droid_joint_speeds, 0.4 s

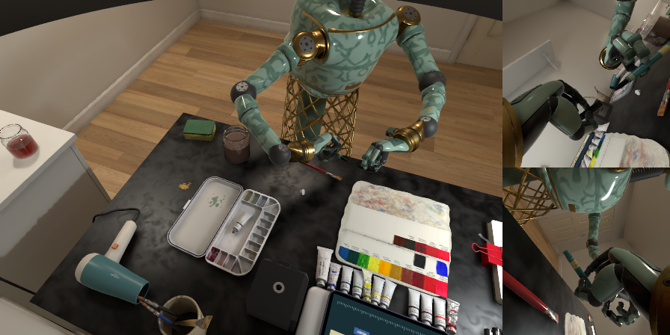R joints 47 74 122 86 -24 -78 -127, 352 -205 803, 28 64 -72, -39 76 52, 1, tips 15 29 91, 15 47 91, 5 38 52. L joints 65 -2 113 58 123 30 99, 456 -192 839, 26 -69 -68, 6 71 -70, 0, tips 15 -29 90, 16 -45 92, 5 -37 53. Torso joints 542. Camera 816 -648 1475, -59 23 -77, 39 92 -2

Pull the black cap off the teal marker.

[0.19, 0.00, -0.04, -0.07, -0.13, 0.10, 0.46, 1.00, -0.005, -0.007, 0.003, -0.001, 0.005, 0.004, 0.000, 0.000, 0.003, 0.24, 0.13, -0.30, 0.14, -0.07, -0.07, 0.58, 1.00, -0.001, 0.018, 0.012, -0.002, -0.012, 0.011, 0.000, 0.000, 0.000, 0.000]
